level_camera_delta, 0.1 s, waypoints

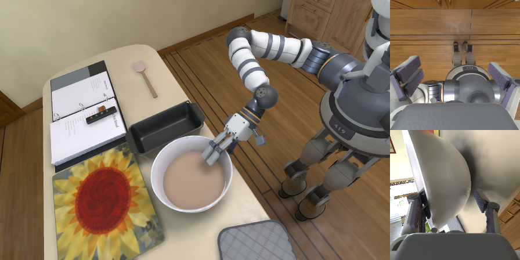R -15 586 321, -67 53 -52, 42 85 32, 76. L 300 385 289, 0 100 0, -43 0 90, 120. Camera 656, -11 80 59, 99 13 0

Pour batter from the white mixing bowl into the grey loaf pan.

R501499501501499500466 L500500500
